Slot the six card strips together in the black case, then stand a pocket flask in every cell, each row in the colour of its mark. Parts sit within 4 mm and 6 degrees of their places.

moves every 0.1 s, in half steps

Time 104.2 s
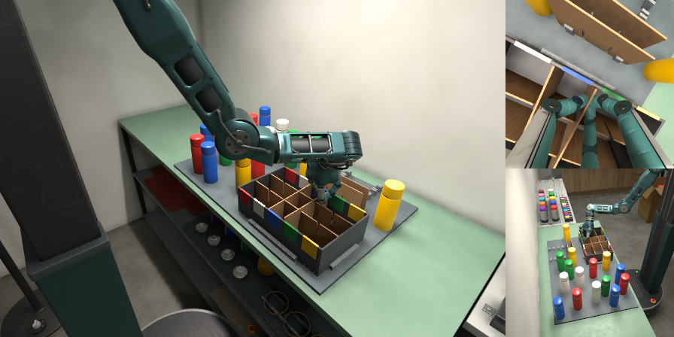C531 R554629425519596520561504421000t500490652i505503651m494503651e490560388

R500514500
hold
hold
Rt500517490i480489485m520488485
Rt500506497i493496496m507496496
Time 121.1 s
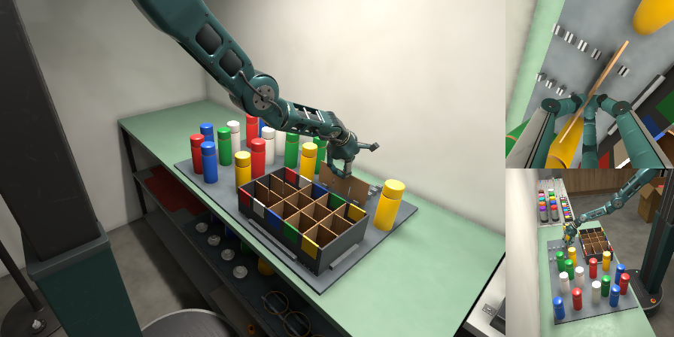C531 R576627454520597516424525440000t500488652i505503653m495503651e500544408

hold
R503476504
R503450504
R502414501
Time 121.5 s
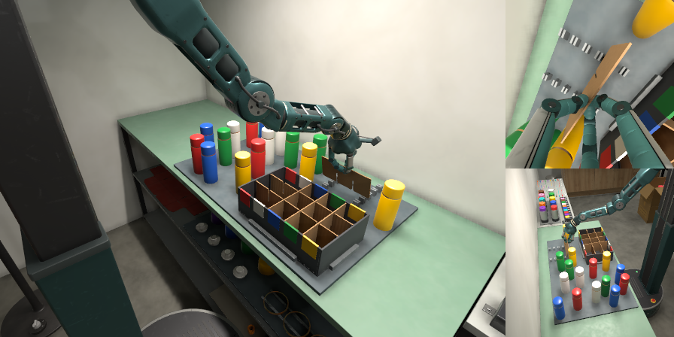C531 R576620455520597516424526440000t500489651i505503652m495503651e497546406

R497390496t500522487
R497370496
R496366498500498500500
R482382496497486501500
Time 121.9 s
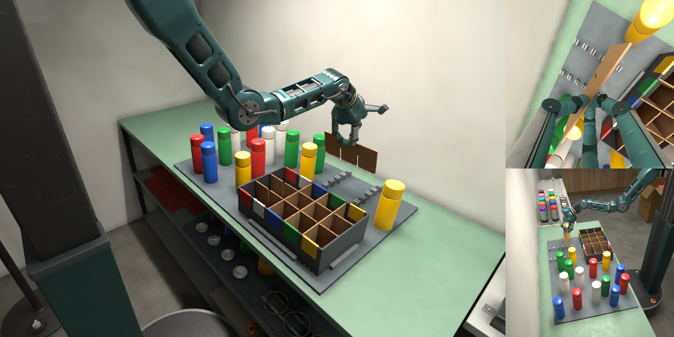C531 R575595454521596516425527439000t500489652i505503652m495503651e492550404

R465412490495472502500
R447450486492458503500
R437482483492448503500
R433506483490444502500
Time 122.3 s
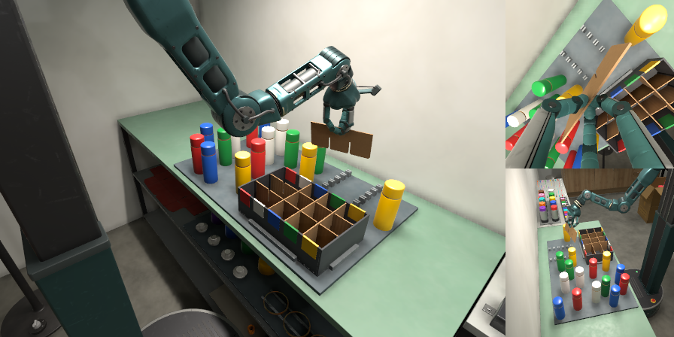C531 R564586451515598516446522418000t500489652i505503652m495503651e490552401

R431520482489444504500
R431528482489444504500
R433528483490444502500
R431528482491444500500
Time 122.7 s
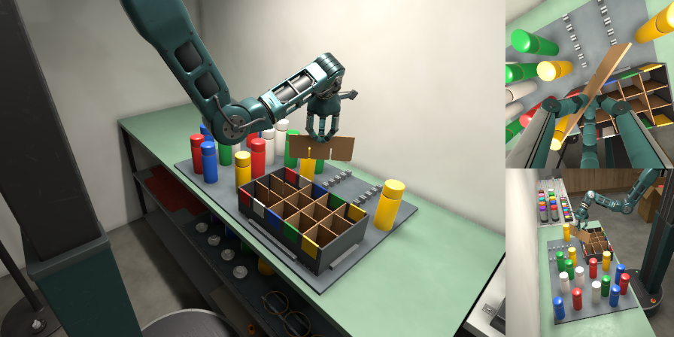C531 R550591448508599513482515403000t500489652i505503652m495503651e485556397

R431528482491444500500
R432528481492446498500
R429528481490446497500
R429528481490446497500
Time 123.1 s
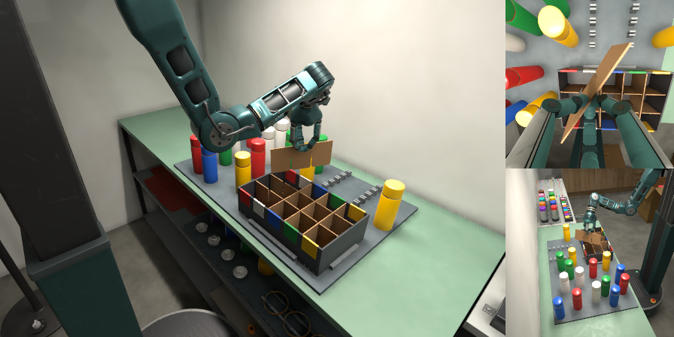C531 R535597444506599510521508403000t500489652i505503652m495503651e479559394

R431528482490446497500
R433526483491446496500
R436524485493450497500
R449520487495460497500
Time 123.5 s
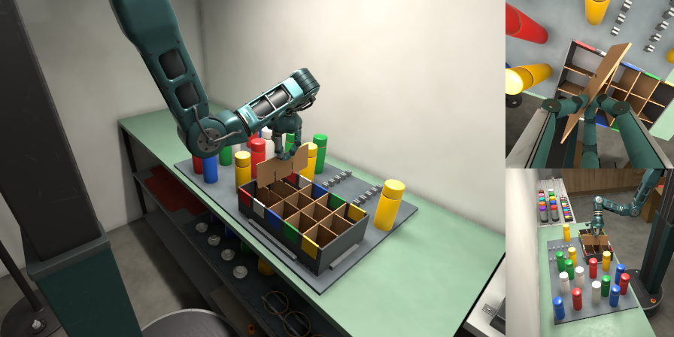C531 R522602440506600506555502416000t500489652i505503652m495503651e472561392

R464514492496472498500
R482506496496486498500
R495502497497496501500
hold
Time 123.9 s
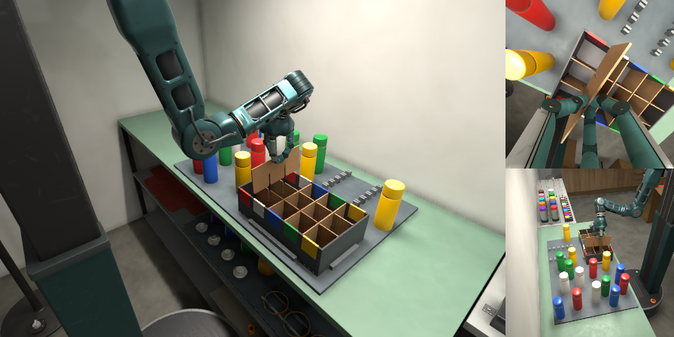C531 R519603439506600505562500422000t500489652i505503652m495503651e469562392

hold
R500500500
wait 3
R500500500502498501500
R502504501
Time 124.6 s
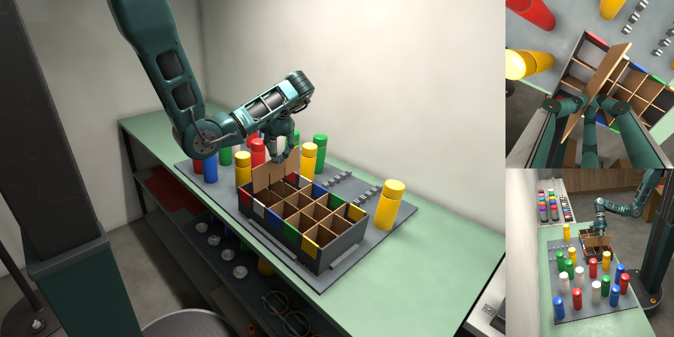C531 R519603439506600505563501422000t500489652i505503652m495503651e470562392

R502518501
R500530500
R495524496
R494510495
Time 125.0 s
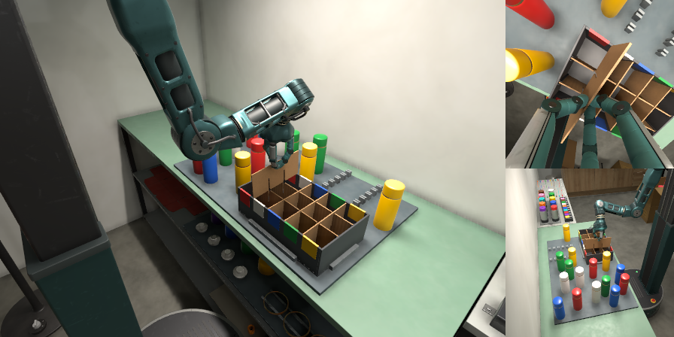C531 R518608439506600505563501422000t500489652i505503652m495503651e469562391

R499504497497500501500
R504506502496500505500
R508508506494500508500
R508508506494500508500
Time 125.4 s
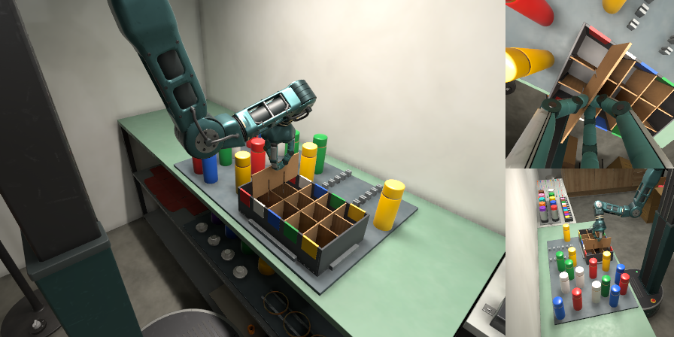C531 R519609439502600502563501422000t500489652i505503652m495503651e471561392

R506506505495500506500
R503506504
R501514503
R500524500
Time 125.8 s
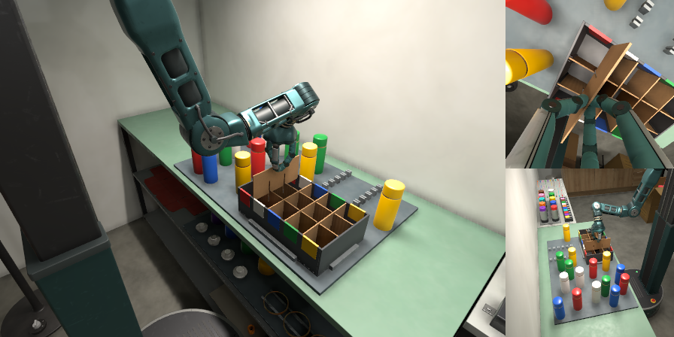C531 R519612440500600501563501422000t500489652i505503652m495503651e473560394

R500520500
hold
hold
R500500500
R500502500
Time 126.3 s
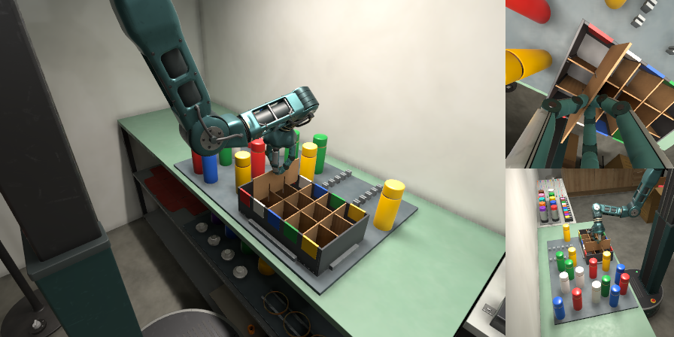C531 R520614440500600501563501422000t500489652i505503652m495503651e473561394

R500516500
R500532500
R500542500
R500546500
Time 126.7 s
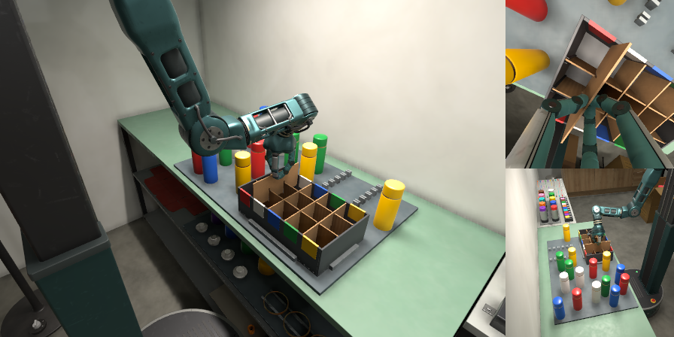C531 R520619440500600501563501422000t500489652i505503652m495503651e473561394

R500552500
R500554500
R500544500
R500528500
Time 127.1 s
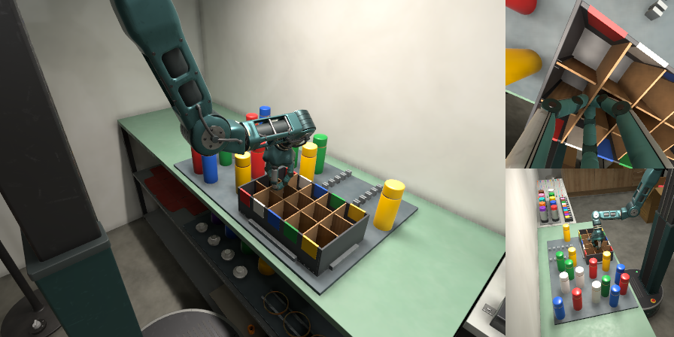C531 R520629440500600501563501422000t500489652i505503652m495503651e474560394

R500514500
hold
hold
R500500500
